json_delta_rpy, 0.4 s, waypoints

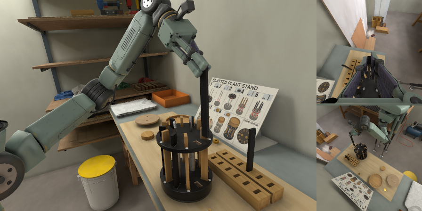R 757 -53 1219, 21 -68 -70, -96 -29 -1, 8. Base. Camera 532 -452 1272, 24 92 -31, 95 -28 -9

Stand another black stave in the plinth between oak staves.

{"arm": {"position": {"x": -12.9, "y": 9.8, "z": -1.7}, "rotation": {"roll": 0.4, "pitch": 0.4, "yaw": -5.6}, "grip": 0.00}, "base": {"forward": 0.0, "left": -0.1, "turn_left": 0.0}}
